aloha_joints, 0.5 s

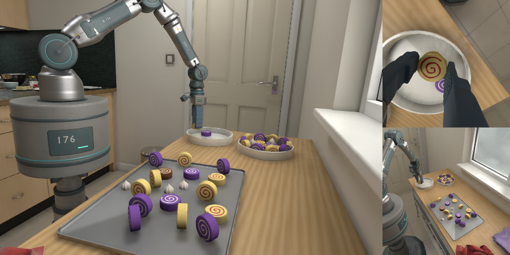R joints -81 49 97 -1 33 14, 125 567 69, 1 -1 -100, -93 38 -1, 49. Torso joints 231. Base. Camera 1081 -135 335, -79 56 -23, 57 82 3
[-1.408, 0.862, 1.699, -0.015, 0.583, 0.239, 0.55, 0.231, 0.000, 0.000, 0.000]

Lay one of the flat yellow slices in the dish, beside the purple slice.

[-1.424, 0.888, 1.659, -0.004, 0.589, 0.246, 0.55, 0.231, 0.000, 0.000, 0.000]
